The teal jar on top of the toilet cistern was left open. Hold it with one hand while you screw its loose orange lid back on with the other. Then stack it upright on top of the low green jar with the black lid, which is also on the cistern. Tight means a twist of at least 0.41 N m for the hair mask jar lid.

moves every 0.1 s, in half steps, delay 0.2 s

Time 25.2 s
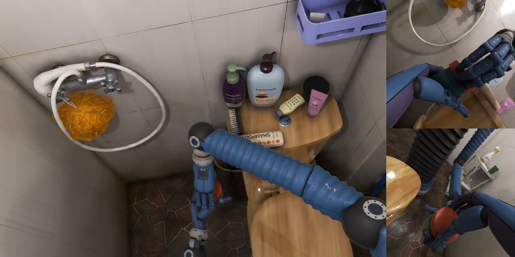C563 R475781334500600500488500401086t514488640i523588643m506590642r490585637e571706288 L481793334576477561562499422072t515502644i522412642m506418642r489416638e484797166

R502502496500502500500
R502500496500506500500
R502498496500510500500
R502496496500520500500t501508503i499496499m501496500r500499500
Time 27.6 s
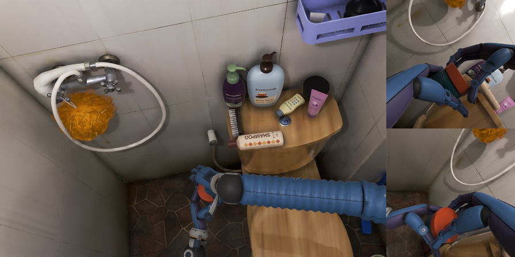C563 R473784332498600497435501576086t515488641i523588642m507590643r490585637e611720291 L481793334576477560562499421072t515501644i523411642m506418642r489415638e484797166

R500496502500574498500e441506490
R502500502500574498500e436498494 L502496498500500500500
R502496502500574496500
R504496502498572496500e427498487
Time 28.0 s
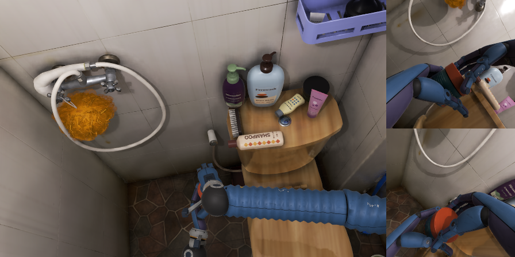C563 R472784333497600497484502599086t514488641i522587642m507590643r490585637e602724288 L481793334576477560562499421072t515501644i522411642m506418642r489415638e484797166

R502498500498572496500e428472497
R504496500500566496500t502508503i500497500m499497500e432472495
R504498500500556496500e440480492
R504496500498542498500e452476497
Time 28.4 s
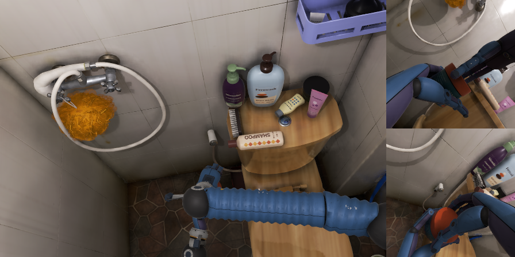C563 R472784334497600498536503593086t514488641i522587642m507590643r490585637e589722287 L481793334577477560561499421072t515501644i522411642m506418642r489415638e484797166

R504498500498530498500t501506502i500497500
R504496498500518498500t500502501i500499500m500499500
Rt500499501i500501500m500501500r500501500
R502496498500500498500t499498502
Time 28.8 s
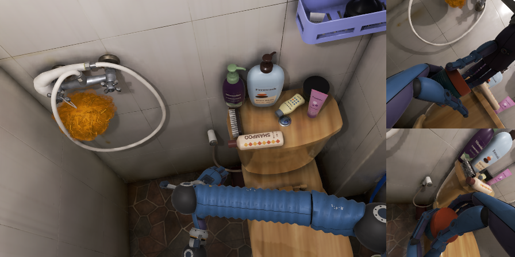C563 R473784334497600498561503579086t515488641i523587642m506590643r490585637e580718286 L481793334577477560561499421072t514501644i522411642m506418642r489415638e484797166

Rt500500502i500501500m500501500r500502500
Rt500503500i500501500m500502500r500502500
Rt500495498i500504500m500504500r500504500
Rt500495498i500509500m500506499r500509500
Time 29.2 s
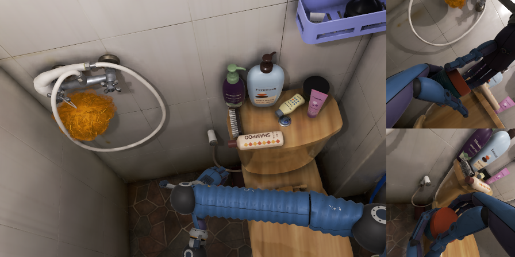C563 R473784334498600498562502579088t515487643i523588642m506591643r490587637e579718286 L481792334576477560562499421072t514501644i522411642m506418642r489415638e484797166

Rt500494498r500510500
Rt500498499 Lt501474503r500506499
Rt500502500
hold
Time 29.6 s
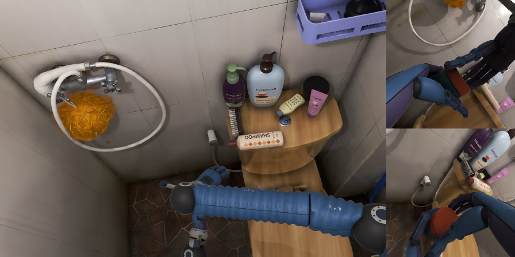C563 R473784334498600498562502579101t515481641i523597642m506597642r490596637e579718286 L481792334576477560562499421072t514501644i522411642m506418642r489415638e484797166

hold
Rt500500499
Rt500501500
R502494498502492502500t500498500i500503500m500503500r500503500
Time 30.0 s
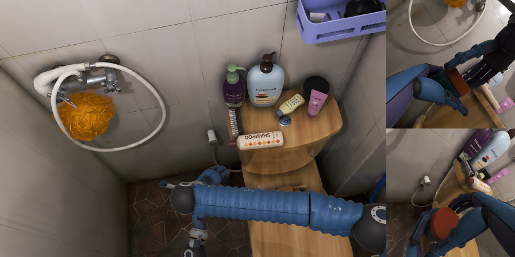C563 R473784334498600498562502579098t515485641i523597642m506597642r490598637e579718286 L481792334576477560562499421070t515499645i522411642m506418642r489416638e484797166

R502492498504484502500 Li500521499r500507499
R502490496506474504500i500502500e529490514
R502490494509464509500e545490517
R505494492517454515500e569498519
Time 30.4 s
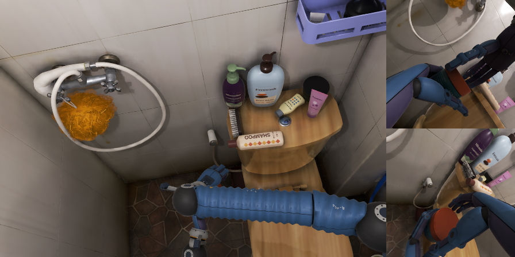C563 R473783334497600500555502584102t515483641i523600642m506600642r490600637e581718287 L481792334576477560562499421070t515499645i523411642m506418642r489416638e484797166

R505496490521448521500e587502518
R507502488522446530500e601512513
R509506491522446536500e610516507
R511510491518450535500
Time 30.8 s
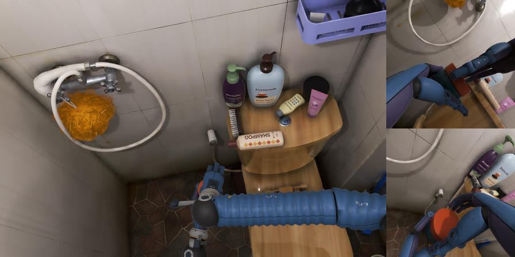C563 R472783333484598510523494597103t515483641i523600642m506600642r490601637e596716291 L481793334576477560562499421070t515499645i523411642m506418642r489416638e484797166

R511514491514458535500
R509510493510468531500
R506508494507476522500
R504502498503486514500 L500496498
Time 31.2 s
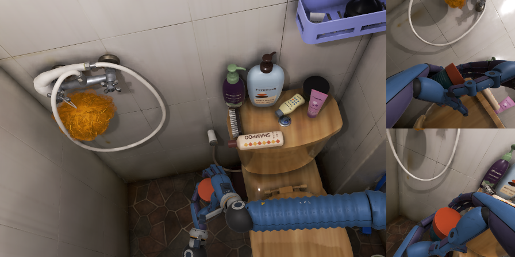C563 R473785332457590512492483598103t515483641i523600642m506600642r490601637e617720291 L481792334576477560562499421070t515499645i523411642m506418642r489416638e484797166

hold
hold
hold
R502498500
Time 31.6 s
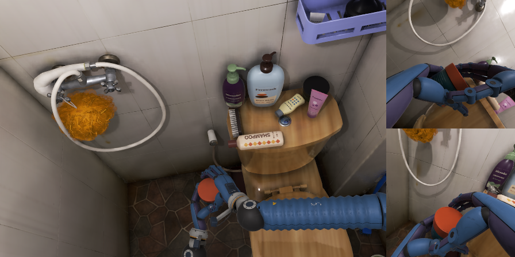C563 R473786331449586510485480597103t515483641i523600642m506600642r490601637e624724289 L481793334576477560562499421070t515499645i523411642m506418642r489416638e484797166

R502498500500502502500t500503500i500498500m500498500r500498500
Rt500505502i500494500m500495500r500494500
Rt500505503m500495500
Rt500504502i500494500m500495500r500494500 L502494500
Rt500502501i500495500m500495500r500495500
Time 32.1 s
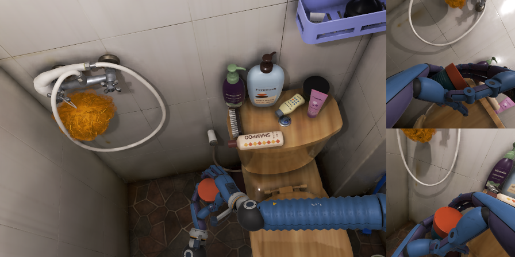C563 R473786331448585510486480597098t515485642i523598642m506598642r490598637e624724289 L481793334576477560562499421070t515499645i523411642m506418642r489416638e484797166

Rt500506498i500495500m500499500r500495500
Ri500500501r500495500
Ri500501500m500501500r500495500
hold
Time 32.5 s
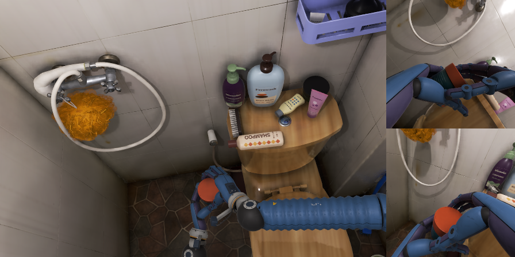C563 R473786332448585510486480597090t515489644i523592642m506594642r490591637e624724289 L481793334576477560562499421070t514500645i523412642m506418642r489416638e484797166

Rr500495500
Rt500504501i500499500m500499500r500498500 Lt501476502i499519498r501507499
Rt501518507i500492500m500495500
Rt501530508i499484499m500491499
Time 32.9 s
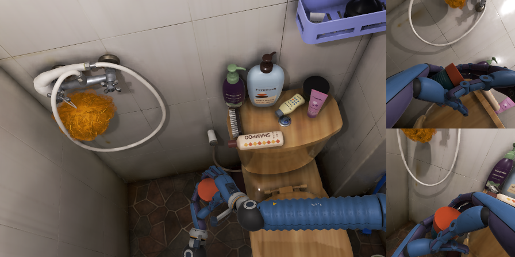C563 R473786331448585510486480597095t515486640i523594642m506596642r490592637e624724289 L481793334576476560562499421070t515500645i523412642m506418642r489416638e484797166

Rt501537505i499478499m500488499r500496500 Lt500476502i499521498
R502498500500502500500t500531502m500488498r500495500
R502498498500508500500i499479498m500488498r500494500e490502499
R500498498500516500500 Lt502476502i499519499r500506499
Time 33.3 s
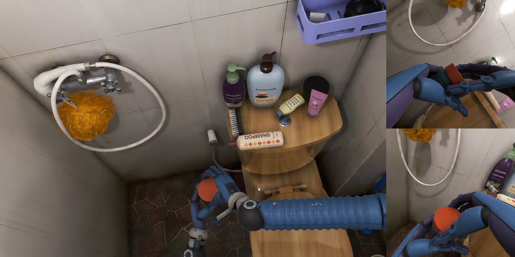C563 R473786331449585510486480597080t516498646i523591642m506593642r490591637e624724289 L481793334576476560562499421070t514500645i523412642m506418642r489416638e484797166

R498496498500526500500i498478498
R496498498500536500500i498479498r500494500
R496498498500546498500m499487499r500494500e445532484 Li499521498
R496498498500552498500
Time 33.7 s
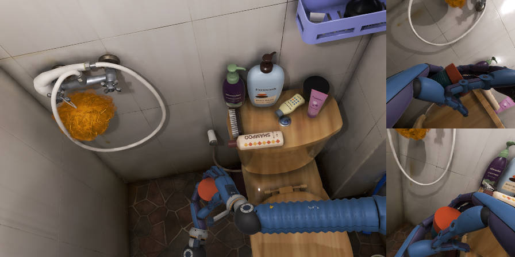C563 R473786332450585515496481598086t515493644i523592642m506595642r489591638e622727288 L481793334577476560561499421071t514500645i523411642m506418642r489416638e484797166

R494496500500556498500e423532477
R494496502500556500500 L502494498
R494498502502556498500e414526474
R496498500502556498500
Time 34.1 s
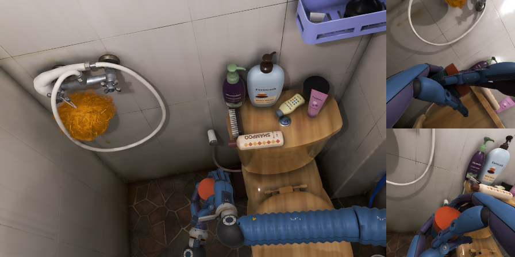C563 R472786332459586531531482593086t515493644i523593642m506595642r489591638e609733284 L481793334577476560561499421071t515501645i522411642m506418642r489416637e484797166

R496498500500552498500
R498496502500548500500e422510473
R500498502502542498500t505532503m500486498
R500498502502538498500
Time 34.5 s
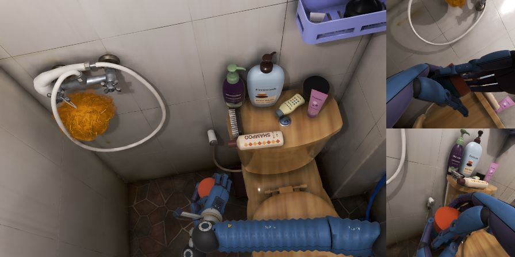C563 R471786333474586544564482575085t512494644i523593643m506595643r489591638e592739279 L481793334577476559561499421071t515501645i522411642m506418642r489416638e483798166

R500498502500534498500t507533504r500494499
R500498502500530500500 Lt500476502r501506499
R502498502500526500500t508534505m499486498r500494499e455492489
R502498500500522498500
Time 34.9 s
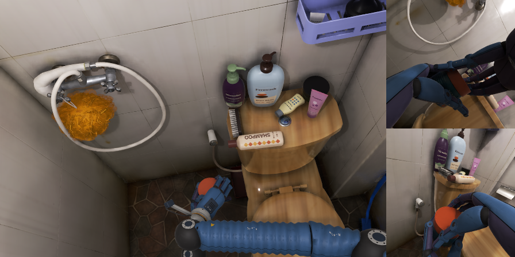C563 R471786334486586549581481556087t512492643i524593643m506595643r490592638e580740274 L481793334578476559560499420071t515501645i522411642m506418642r489416638e483797166

Rt509533504
R502496500
Re486494497
Rt510533504 Lt498475502m500510497
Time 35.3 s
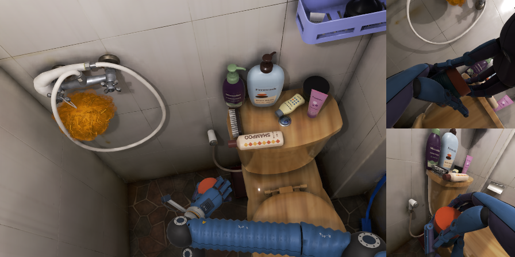C563 R471786334492586550586481546086t512494644i524593643m507595643r490593638e575739273 L482793334578476558559499420071t515501645i522412642m506419642r489416638e482797166

hold
Lt499482502i500516499m500507498r501504499
Lt500494501i500506500m500503499r500502500
Lt501500501i500500501m501500500r500499500
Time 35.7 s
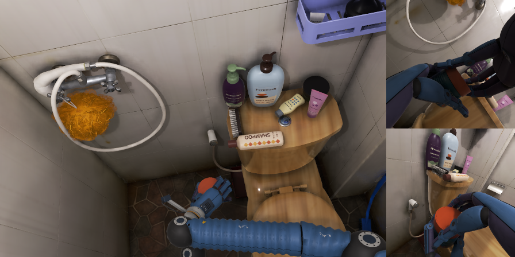C563 R471786334492586550586481547086t514493643i524593643m507596643r490593638e575738273 L482793334578476558559499419071t515501644i522411642m505419642r489416638e482797166

Lt500501502i500499500m500499500
Lt501497501r500499500
Rt500533504i498476498r500494500 Lt500501498i500500499m500498500r500499500
Lt500505498i500498500m500496500r500497500
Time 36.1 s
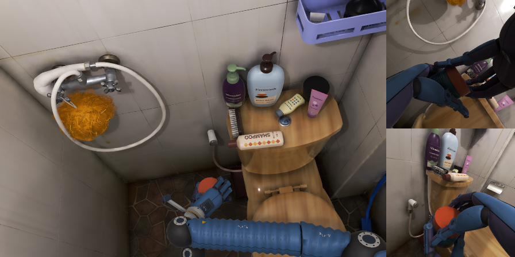C563 R472787334493586550587481546086t520494644i523594643m505595643r489591637e575738273 L481792334578477558560499420074t515502645i522409643m505418643r488415638e482797166

Rt497533504r501494500 Lt500506499i501493500m501490499r501490500
Lt500516498i501489500m501483499r501486500
Rt497531503i499475497m501485498r501493499 Lt500518496i501486499m501479498r501483499
Lt500513497i501493500m500488500r500490499
